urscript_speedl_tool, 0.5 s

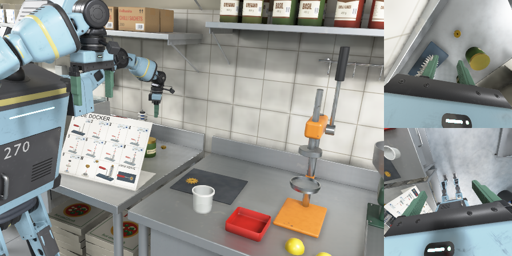R -249 194 870, 0 100 0, -43 0 -90, 110. L -177 489 1822, -1 100 0, 2 0 -100, 46. Base. Camera 684, 1 29 96, 100 -5 0

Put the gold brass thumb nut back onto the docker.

speedl(in_tool([0.000, 0.000, 0.000, 0.00, 0.00, 0.00]), a=5) # right
rq_move(0) # right
speedl(in_tool([0.083, 0.057, 0.189, 0.01, 0.00, -0.25]), a=5) # left
rq_move(148) # left
set_base([0.000, 0.000, 0.000])
